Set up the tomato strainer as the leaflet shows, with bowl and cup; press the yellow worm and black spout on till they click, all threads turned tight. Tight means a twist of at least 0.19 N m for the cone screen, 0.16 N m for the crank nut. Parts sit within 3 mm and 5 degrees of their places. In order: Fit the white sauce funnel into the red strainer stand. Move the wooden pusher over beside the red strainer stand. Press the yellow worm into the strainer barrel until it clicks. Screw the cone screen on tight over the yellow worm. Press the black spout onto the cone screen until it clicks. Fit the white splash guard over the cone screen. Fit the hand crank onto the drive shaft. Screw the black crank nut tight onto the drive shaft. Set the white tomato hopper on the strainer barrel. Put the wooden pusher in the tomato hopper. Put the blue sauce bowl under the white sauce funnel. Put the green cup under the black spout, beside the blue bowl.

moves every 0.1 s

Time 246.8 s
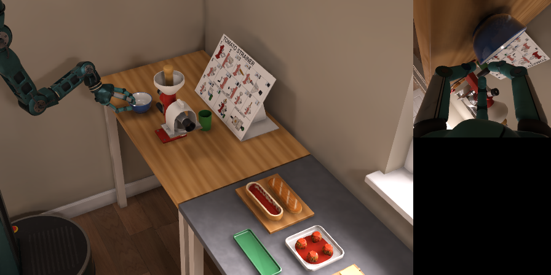C539 R415852744589545506541415533028t500478652i519511652m481511653e328817697

R511512501
R510510500
R508508500
R507507500
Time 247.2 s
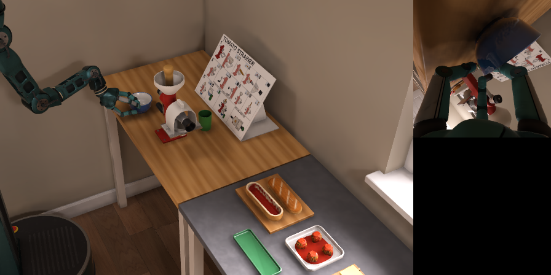C539 R420857744589545506541415533028t500478652i519511652m481511653e330816699

R504504500
hold
R500500500
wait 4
Rt500504500i496498500m504497500
hold
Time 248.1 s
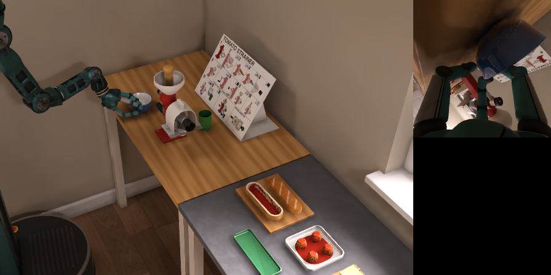C539 R421858744589545506541415533027t500479652i519511652m481511653e331816699

Rt500504500i496498500m505497500
Rt500504500i496498500m505497500
Rt500504500i496498500m505497500
Rt500504500i496498500m505497500
